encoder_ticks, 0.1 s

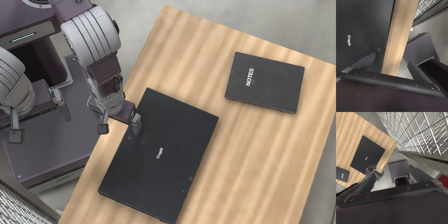R joints -37 31 79 0 70 37, 402 68 407, 0 0 -100, 0 -100 0, 110. L joints 9 70 121 0 -11 -54, 325 229 49, 0 0 -100, -71 -70 0, 110. Torso joints 750. Camera 832 199 1423, -33 12 -94, 38 93 -2
1629,2404,2942,2047,2846,2467,110,2147,2841,3422,2054,1928,1429,110,750

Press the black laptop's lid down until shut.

1630,2404,2942,2048,2846,2466,110,2147,2868,3406,2047,1916,1436,110,750
